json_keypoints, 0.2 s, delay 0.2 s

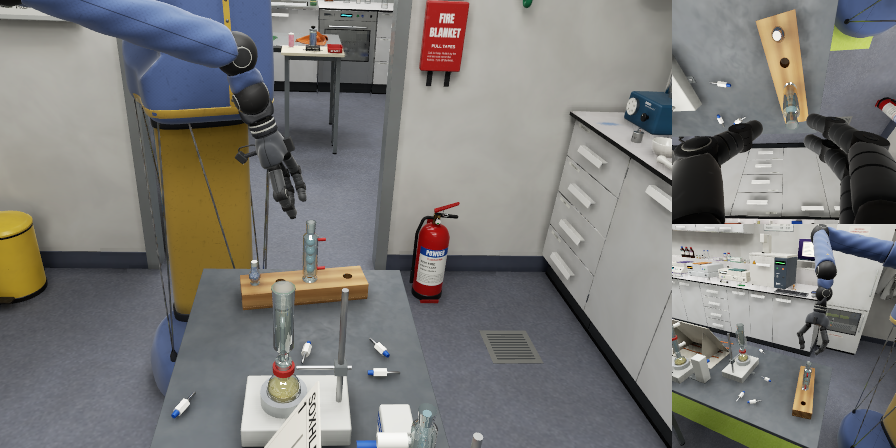R 642 94 271, 15 32 -94, -91 42 0, 56, tips 0 -40 177, 15 39 178, -15 39 178. Camera 1770 -252 838, -82 33 -47, 36 93 4
{"arm": {"points": [625.0, 55.9, 383.1, 677.0, 78.4, 270.7, 607.9, 110.4, 270.8], "thumb": [0.0, -39.9, 176.5], "index": [15.2, 38.7, 178.3], "middle": [-15.2, 38.8, 177.9]}}

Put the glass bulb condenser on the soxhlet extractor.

{"arm": {"points": [613.6, 66.3, 355.7, 665.2, 92.3, 244.0, 595.5, 122.3, 244.5], "thumb": [0.0, -40.0, 176.5], "index": [15.2, 38.8, 178.2], "middle": [-15.2, 38.9, 177.8]}}
